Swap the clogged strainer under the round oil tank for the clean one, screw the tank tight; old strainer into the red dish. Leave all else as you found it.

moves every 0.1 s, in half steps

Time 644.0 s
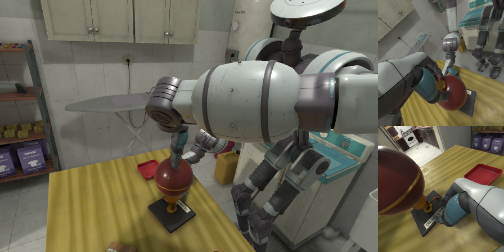C528 R502652403504565424405526517013t522535654i523581655m509554593e566657537 L498597388498600500484500401046t521475653i530409654m506409655e587517315

L493506496499612496500
L492504494497612497500
L492504494497612497500
L493504496495612497500
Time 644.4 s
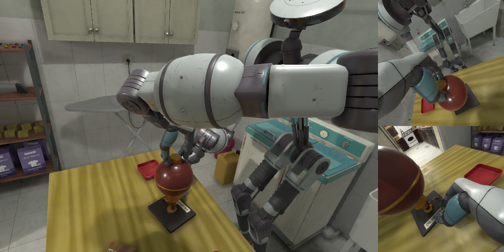C528 R502652403504565424405526517013t522535654i523581655m509554593e566657537 L498597387499600502419500442046t521475653i530409654m506409655e568517325

Ri490528500 L493506496495610497500
L493504496496594499500
L493504496496574499500
L492504494496542499500
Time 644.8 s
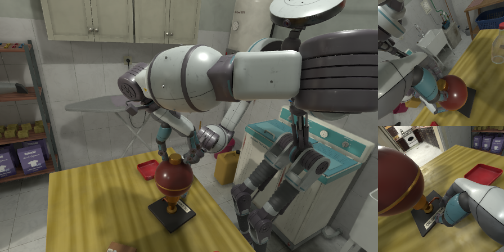C528 R501652403504565424405526517013t522535654i523581655m509554593e566657537 L498597387500600501400499504046t521475653i530409654m506409655e558515332

hold
L494504495498504499500
hold
hold
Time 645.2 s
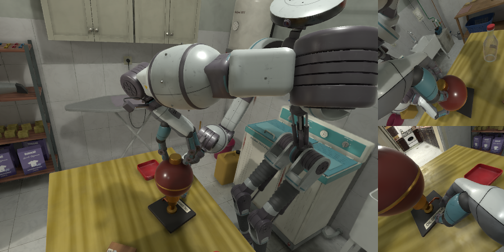C528 R501652403504565424405526517013t522535654i523581655m509554593e566657537 L498597387500600500401500512046t521475653i530409654m506409655e557515334

L493504496498498501500
L491504496
hold
Ri490529500
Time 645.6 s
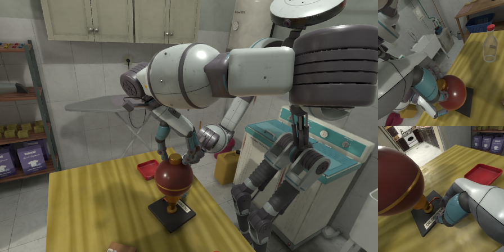C528 R501652403504565424405526517013t522535654i523581655m509554593e566657537 L497597387500600499401500511046t521475653i530409654m506409655e557514334

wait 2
Lt500496500i500503500m500504500
Lt500495500i500505500m500506500
Lt500495500m500506500
Lt500495500i500505500m500506500
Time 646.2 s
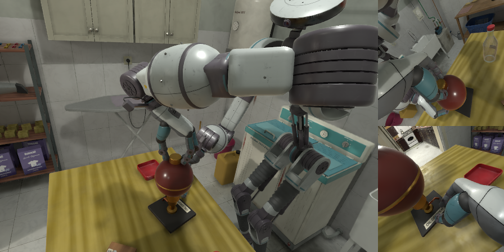C528 R501652403504565424405526517013t522535654i523581655m509554593e566657537 L497597387500600499401500511036t521470653i530414654m506415655e557514334

Lt500495500i500505500m500506500
Ri489530500 Lt500495500i500505500m500506500
Lt500499499i501500500m500501499
Lt501485496i500508498m500505498
Lt503470490i500517494m501510495
Lt504461485i499524491m501514494
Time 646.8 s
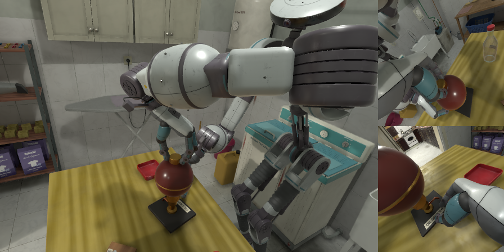C528 R502652403504565424405526517013t522535654i523581655m509554593e566657537 L497597387500600499401500511028t522467653i530418654m506418654e556514334

Lt504462486
Li499523492
Ri490529501
Lt503468489i499519494m500512496
Lt503473492i499516496m500510497
L495504497500494500500
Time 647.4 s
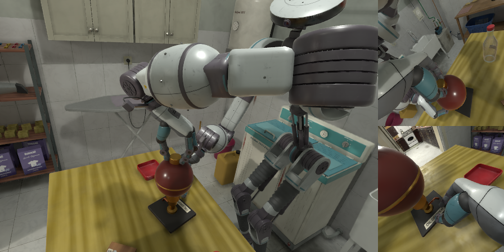C528 R502652403504565424405526517013t522535654i523580655m509554593e566657537 L497597387500600499401500511028t522466653i530418654m505419654e556514334

L495504497502484499500t503469490i500519494m501511496
L496504495502466499500t504466488i500522493m501512496e513512486
Ri490529500 L496506495502448499500m501512495
L499506496501428502500t504464487i498522492m501512495
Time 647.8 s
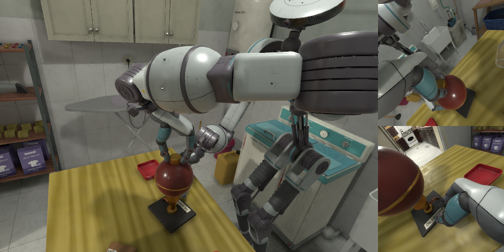C528 R502652403504565424405526517013t522535654i523580655m509554593e566657537 L498597387500600500401500483027t521466653i531419654m505419654e559516332

L499506496501410502500t504462486i498523492m501513495
L499506496502400499500
L499506498502396499500
Ri490530499 L499506498502396499500
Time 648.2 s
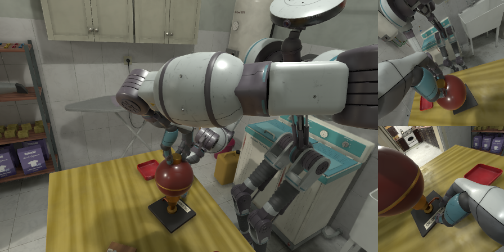C528 R501652403504565424405526517013t522535654i523580655m509554593e566657537 L498597387500600499435499424027t521467653i531419654m505420654e570517324

L498506499502396501500e595506447
L498508501502396501500
L498508501501396502500
L498508501500398500500
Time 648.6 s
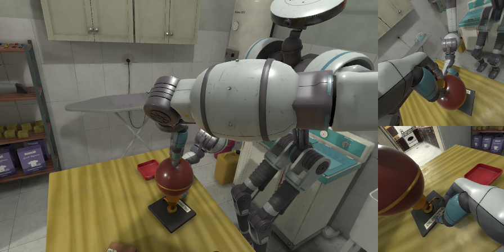C528 R502652403504565424405526517013t522535654i523582654m509554593e566657537 L498596388500600499503499400027t521467653i531419654m505420654e589516314

L496508501502404499500
L496508501502412501500
Ri490528501 L496508501501424502500t506461485
L496508501500434500500e537454504
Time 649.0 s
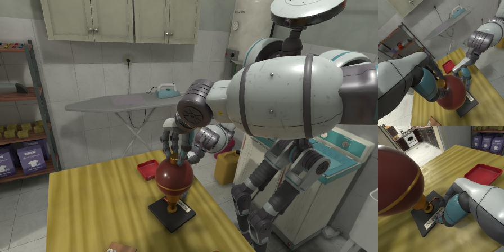C528 R502652403504565424405526517013t522535654i523582654m509554593e566657537 L498596388500600500558500419027t520466653i531419654m505420654e603509312

Ri490527502 L496508501500438500500
Ri490526502 L496508499500444500500
Ri490526501 L494510500500452500500
L494508500500458500500e486412544
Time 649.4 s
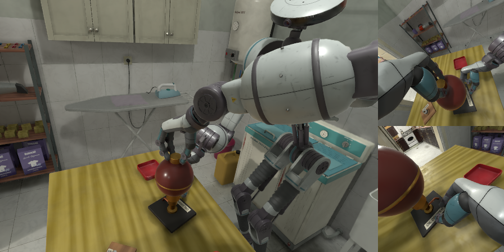C528 R502652403504565424405526517013t522535654i523581655m509554593e566657537 L498596388500600500584501446027t520466653i531419654m505420654e605496316

L496508499499458498500e487436535
L496510501499458498500e496486507
L496510501499450498500e502542479
L494510500500442500500e499574467
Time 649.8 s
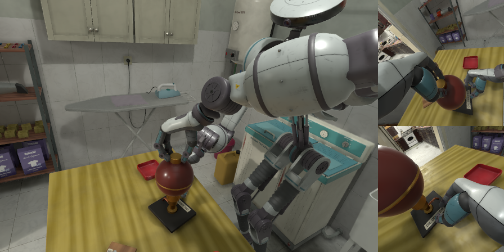C528 R501652403504565424405526517012t522535654i523580655m509554593e566657537 L498596389500600500596500471027t520466653i531419654m505419654e605491318

L494510500500438500500t508462485i499523491e489580470
L492510500499430498500e467554487
Ri490528501 L491510498499420498500e441516511
L491510498499410498500e416486533
